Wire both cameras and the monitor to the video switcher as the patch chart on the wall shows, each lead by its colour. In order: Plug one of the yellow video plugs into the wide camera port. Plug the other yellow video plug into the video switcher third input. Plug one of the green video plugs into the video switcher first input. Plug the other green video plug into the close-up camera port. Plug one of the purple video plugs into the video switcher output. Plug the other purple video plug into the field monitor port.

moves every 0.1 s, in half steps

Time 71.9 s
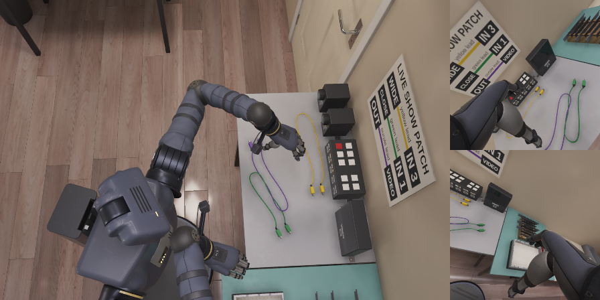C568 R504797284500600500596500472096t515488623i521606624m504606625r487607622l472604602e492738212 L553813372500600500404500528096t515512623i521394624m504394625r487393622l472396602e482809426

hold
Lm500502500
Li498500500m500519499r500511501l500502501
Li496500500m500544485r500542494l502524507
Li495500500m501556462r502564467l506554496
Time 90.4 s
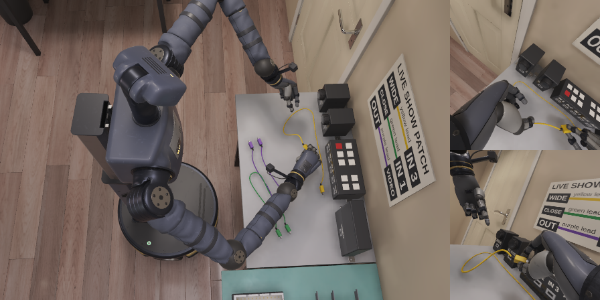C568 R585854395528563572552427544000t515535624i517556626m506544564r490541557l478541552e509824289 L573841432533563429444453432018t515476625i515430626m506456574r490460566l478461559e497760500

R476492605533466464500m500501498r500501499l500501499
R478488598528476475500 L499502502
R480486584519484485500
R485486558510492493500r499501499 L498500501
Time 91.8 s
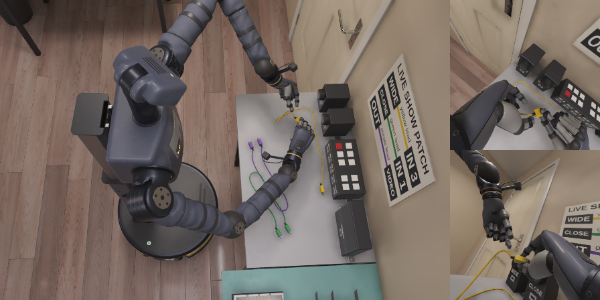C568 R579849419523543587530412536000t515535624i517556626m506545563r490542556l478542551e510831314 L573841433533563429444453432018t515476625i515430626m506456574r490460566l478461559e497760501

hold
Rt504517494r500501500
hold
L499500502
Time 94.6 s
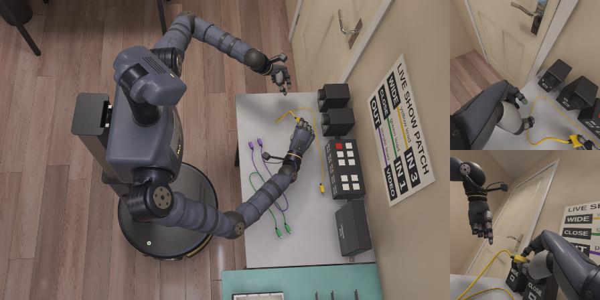C568 R579849419523543587530412536000t516535624i517556626m506545563r490543556l478542551e510832314 L568845452543570444453464419018t515476625i515430626m506456574r490460566l478461559e468811504

L523490428482514503500e540526476
L520488433485512502500e538520478
L515488442487512500500e532514482
L512490453491510502500e527510487
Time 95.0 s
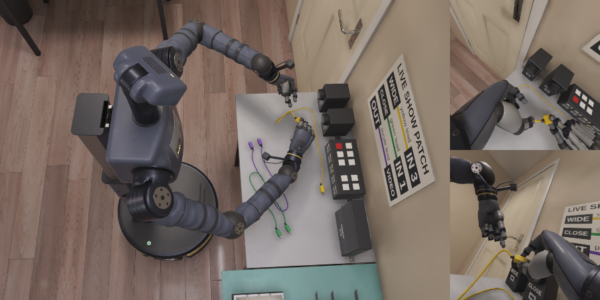C568 R579849419523543587530412536000t516535624i517556626m506545563r490543556l478542551e510832314 L572843437536564432446455429018t515476625i515430626m506456574r490460566l478461559e476816499

L508490465494508500500e522506490
L505492476496506501500e514502494
L501496488
hold
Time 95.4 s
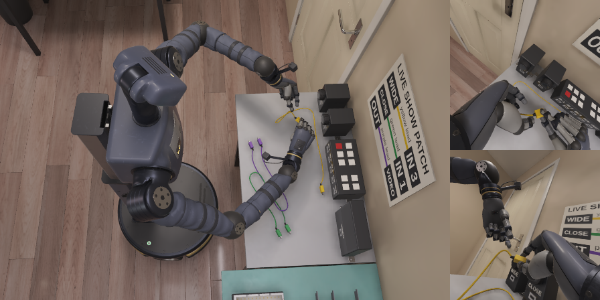C568 R579849419523543587530412536000t516535624i517556626m506545563r490543556l478542551e510832314 L573841433533563430444453432018t515476625i515430626m506456574r490460566l478461559e480817497

hold
L504512487497496497500
L510524472493494494500
R500500500 L515530463495494494500
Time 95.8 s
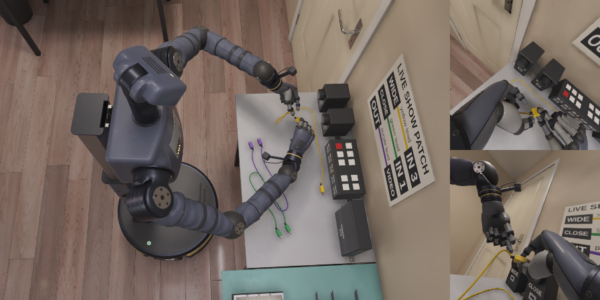C568 R579849419523543587530412536000t516535624i517556626m506545563r490543556l478542551e510832314 L575845429537560429445453432018t515476625i515430626m506456574r490460566l478461559e480820495

L517530463497496497500
L515524471
L509514484
L504506493
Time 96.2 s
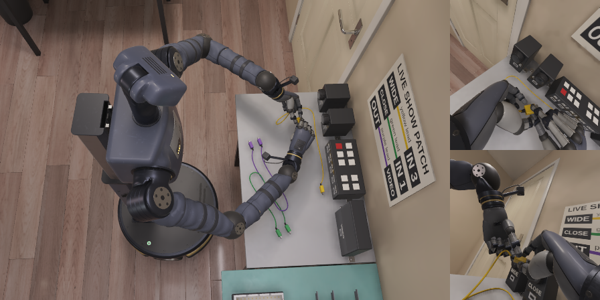C568 R580849419523543587530412536000t516535624i517556626m506545563r490543556l478542551e510832314 L577849423538559429445452431018t515476625i515430626m506456574r490460566l478461559e483826489

L501502496
hold
Lr500500499
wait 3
Lm500501501
L501500498
Rt505518494i502484494
hold
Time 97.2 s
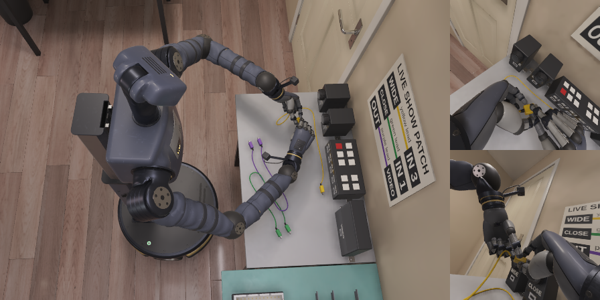C568 R579849419523543587530412536000t515535624i517556626m506545563r490543556l478542551e510832314 L578849423538559429445452431018t515476625i515430626m506457575r490460566l478461559e483826489

hold
L499500498500498500500t500494500i500506500m500499500
L499500498500496500500
Lt500494500i500506500
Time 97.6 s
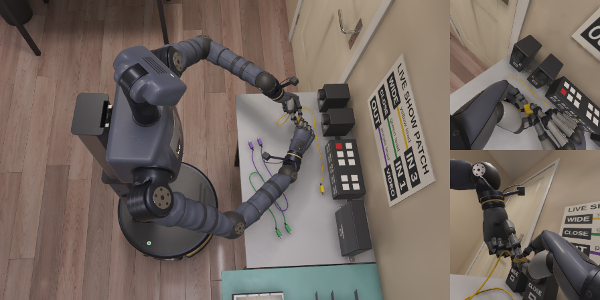C568 R579849419523543587530412536000t516535624i516557626m506545563r490543556l478542551e510832314 L577849423539559429446452431012t515472625i515434626m506457574r490460566l478461559e483826488

L500500500t500495500i500506500
Lt500496500i500501500
Lt500495500
Lt500495498i501508498
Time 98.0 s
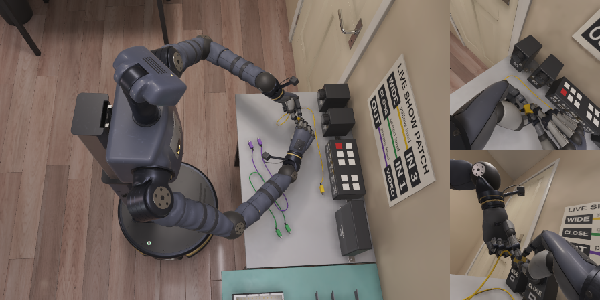C568 R579849419523543587530412536000t516535624i516557626m506545563r490543556l478542551e510832314 L577849423539559429446452431008t515468625i515435626m506456574r490460566l478461559e483826488

Lt501487496i502517495m500500498r500500498l501499498
Lt502479492i504525491m500500497r500500497
Lt503477491i505525490m500500497l501499497
Lm500500497r500500497
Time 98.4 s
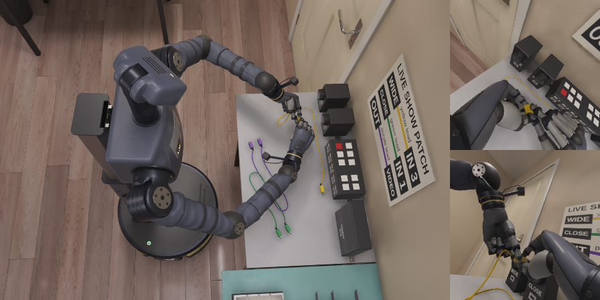C568 R579849419523543587530412536000t516536624i516557626m506545563r490543556l478542551e510832314 L577850423539559429446452430005t515467624i518438626m506456572r490460563l479460557e483826488

Rt503512496i502488496 Lt503473489i503529487m500500497r500500497l501500498
Rt501504499i501496499 Lt505470486i494531484m500500497l500500498
Rt500500499i500501500 Lt506470486i493531484m500500497r500500497l500500498
Rt499499500i499503500 Lt508469485i502535482m500500497l500500498
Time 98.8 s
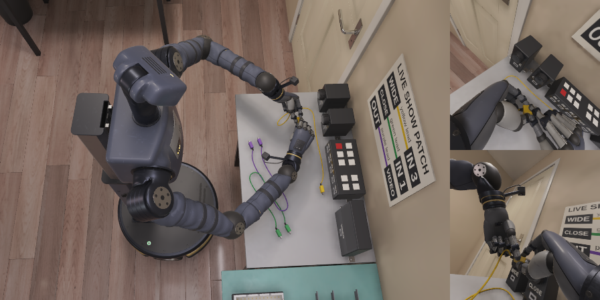C568 R579849419523543587530412536003t518533625i517557626m506545563r490543556l478542551e510832314 L578849423539559429446452431004t510466623i517438626m506456568r490460560l479460554e483826488

Rt499498500i499504500 Lt509467485m500500497r500499497l500499498
Rt499497500i499506500m500500501
Rt498493499i499508499m500500502r500500503l500500503 Li505535482m500500497r500499498l500499498
R500498500t498494499m500499507r500499504l501498505
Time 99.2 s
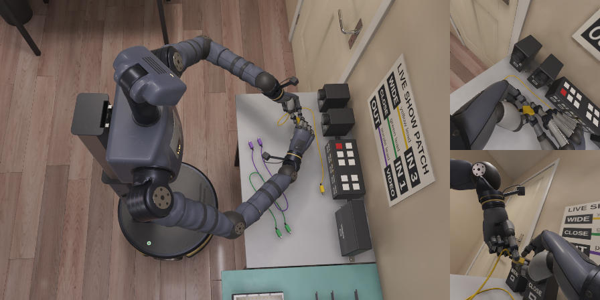C568 R579849419523543587530412536011t517528625i516563626m506545563r490543556l478542551e510832314 L577849423539559429446452431004t508466623i517439625m507456565r490459558l478459552e483826488

Rt497494499i499504500m500499505r500498507l501497505
Rt499500500m500498505l501498504 Lm500499499r500499499l500499499
Rt500502500m500498504r500500503l500500503
Rm500499504r500500502l500500502
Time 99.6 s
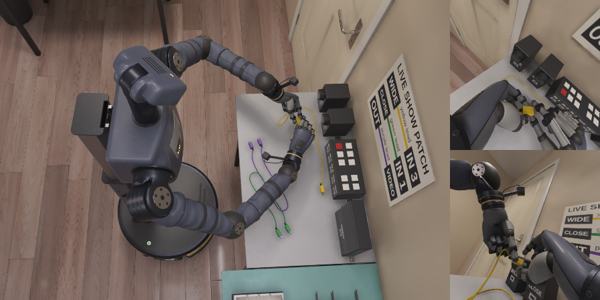C568 R579849419523543587530412536015t515525624i515567626m506542570r490541563l479539557e510832314 L577850423539559429446452431004t506466623i517440625m507455563r490458557l478458551e483826488

R498498493r500500502l500500502 Li505534482r499499499
R492486471 L500500500
R486470448m500501501 L501502504
R485450437m500501501r500499501 L508514521503494497500
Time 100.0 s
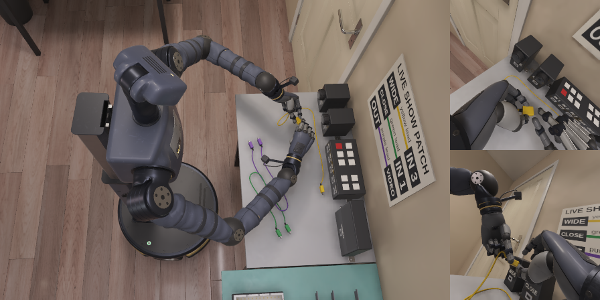C568 R578846413523543587530412536014t515526624i515567626m506542572r490541565l478539559e509831306 L578850423539559429446452431004t506466623i517440625m507455562r490457556l478458551e483826489

R485440444500500500500 L514526544510486495500
R490450464m500501501 L513536564519472491500
R493468481m500501501 L512542574528458489500e488522484
R496486493 L513542568534450489500e501530467
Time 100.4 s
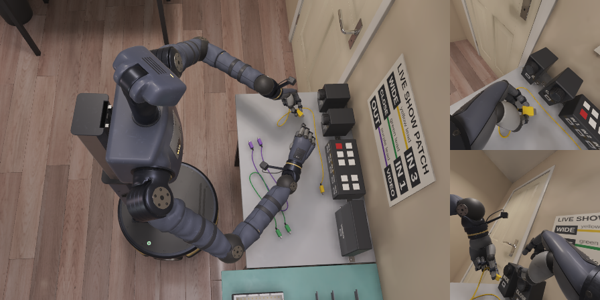C568 R575835404523544587530412536015t515526624i515567626m507543573r490540566l478539559e508828294 L581857437556564447459466415004t505466623i517441625m507455562r489457556l478458551e480829487

L518540561536448492500e516536453
L526540553537448496500e534536439
L537540546534452497500e551530432
L551538532527464500500
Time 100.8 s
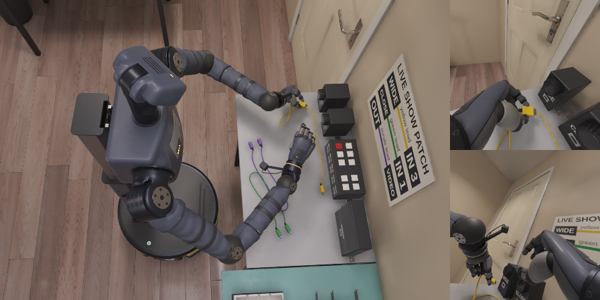C568 R575835404523544587530412536015t515526624i515567626m507543574r490540566l478539559e508828293 L588867451571570490494492401003t505466623i517441625m507455562r489457556l478458551e486836476

L556534521516476501500
L545524511508488500500
L530514505
hold
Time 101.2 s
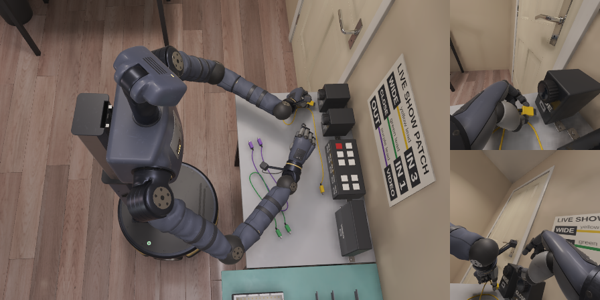C568 R575835404523544587530412536015t515526624i515567626m507543574r490540566l478539559e508828293 L598873455571571503504500400003t505466623i517441625m507455562r489457556l478458551e495837466

L502500501
hold
hold
L504500501489490495500
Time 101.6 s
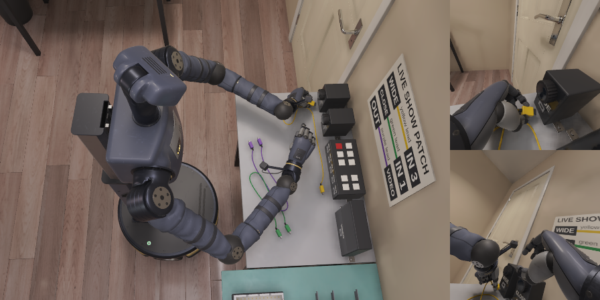C568 R575835404523544587530412536015t515526624i515567626m507543574r490540566l478539559e508828293 L598873455571570503505499400003t505466623i517441625m507455562r489457556l478458551e495837466

L508498502480478490500
L508498500475470486500
L506498500474470482500
L506500502481476486500
